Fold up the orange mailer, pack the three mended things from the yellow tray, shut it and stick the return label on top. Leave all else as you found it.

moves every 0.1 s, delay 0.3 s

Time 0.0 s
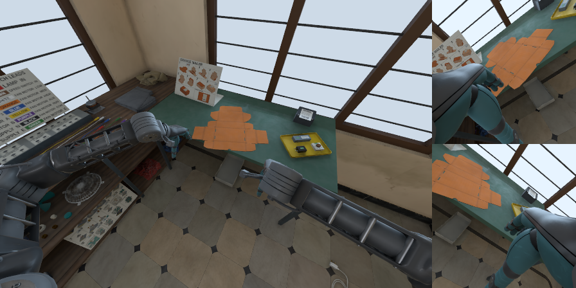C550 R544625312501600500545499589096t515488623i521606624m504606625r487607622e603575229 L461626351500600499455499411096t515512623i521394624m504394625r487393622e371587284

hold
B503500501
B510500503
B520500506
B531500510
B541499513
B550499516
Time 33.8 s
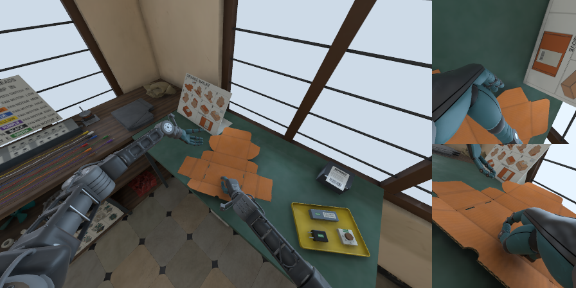C550 R510683325474595517500482598000t533578595i529610621m506540564r490538559e575632218 L479655396596514523518403483096t515512623i521395625m504394625r487393622e403608298

L499501500
hold
hold
hold
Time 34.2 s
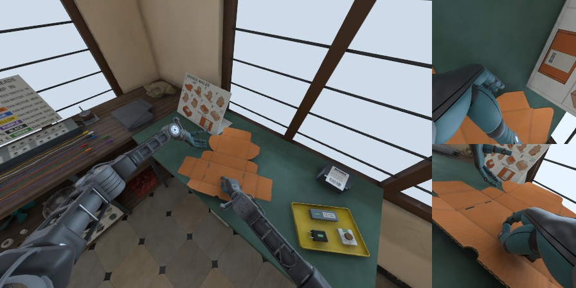C550 R510683325474595517500482598000t533578595i529610621m506540564r490538559e575632218 L483661398595515527518402488096t515512623i521398625m504394625r487393622e407610299

hold
Ri497491503 L500501498
hold
L500501498
Ri498490504
hold
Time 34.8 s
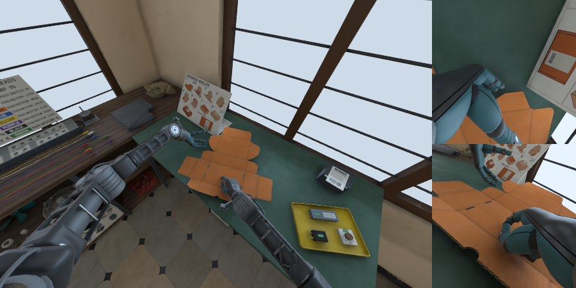C550 R510683325474595517500482598000t533578595i529610621m506540564r490538559e575632218 L483661397595515526519402488096t515512623i521398625m504394625r487393622e407610299

hold
Ri498491503
hold
Ri498492502
hold
hold
hold
hold
hold
Ri497491503
hold
hold
hold
hold
hold
hold
hold
hold
hold
Ri498490503
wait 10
L503505501500499500500
L507509503
L515508503
L519503500501500498500
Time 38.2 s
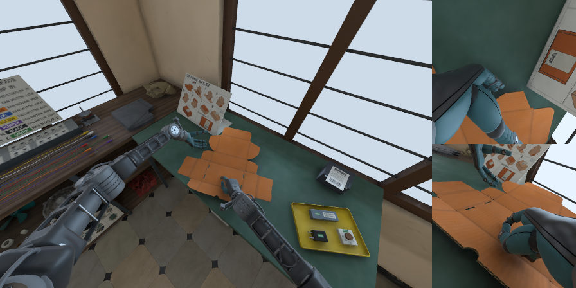C550 R510683325474595517500482598000t533578595i529610621m506540564r490538559e575632218 L483661397595515527519402488096t515512623i521398625m504394625r487393622e407610299

L515495495504504494500
L507490490507508489500
L500486489509510486500
L499486488510510486500i500497499e492510491
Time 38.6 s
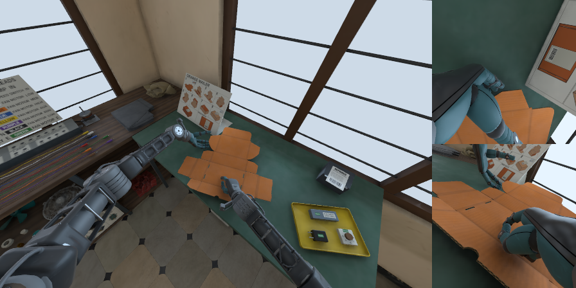C550 R510683325474595517500482598000t533578595i529609621m506540564r490538559e575632218 L489663398595513527517402487096t515512623i521397625m504394625r487393622e412612299

L499488487512510486500i500496499
R501506497i498492503 L500491487513511487500
L501494486513511488500
L501493486514511488500
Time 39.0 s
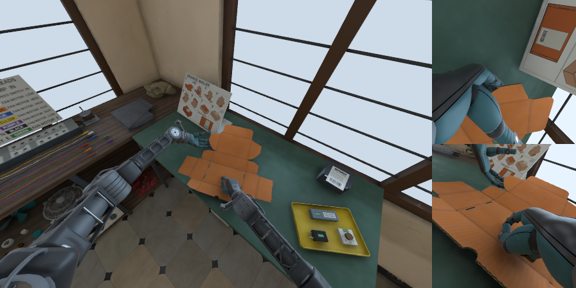C550 R510683325474595517500482598000t533578595i529609621m506540564r490538559e576632218 L490657394599493514497404474096t515512623i521395624m504394625r487393622e410616296

L500493485514511489500r500502500
Ri498493503 L500493484515511490500i499501501
L500492483516510494500i499502501
L500491481517509498500m500501500r500503501
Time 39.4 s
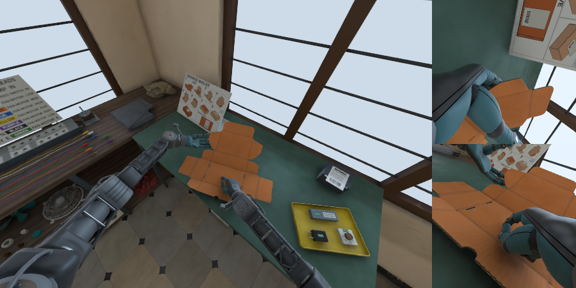C550 R510683325474595517500482598000t533578595i529609622m506540564r490538559e576632218 L489653388597475496476413458096t515512623i521392623m504393625r487392621e413621293

Ri498494502 L499489479518509500500
L499489478519509500500r500503501
L499491477519509500500i500501500
L497493476519508501500r500504501
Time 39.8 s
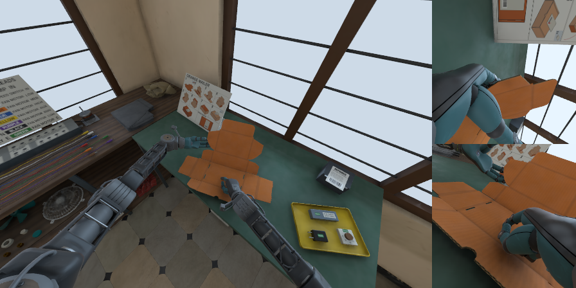C550 R510683325474595517500482598000t533578595i528609622m506540564r490538559e576632218 L489649380593472477464426443096t515513623i521394624m504393625r488392621e411623291

L495494474519507502500
L494494473519507502500i501499500r500505502e478503487
Ri499494501 L494497472519506502500e478503486
Ri499494501 L494499472519505502500e478503484
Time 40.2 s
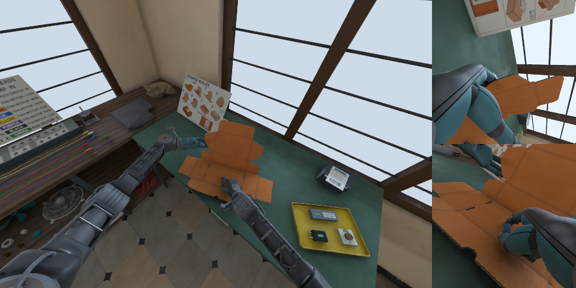C550 R510683325474595517500482598000t533578595i528609622m506540564r490538559e576632218 L488646371590482460457443430096t515512623i520395624m504393625r488391621e405626286

L494502471519504503500r500506502
Ri498495501 L494505471519504503500
L494507471520504503500
L494510471519503503500r499505501
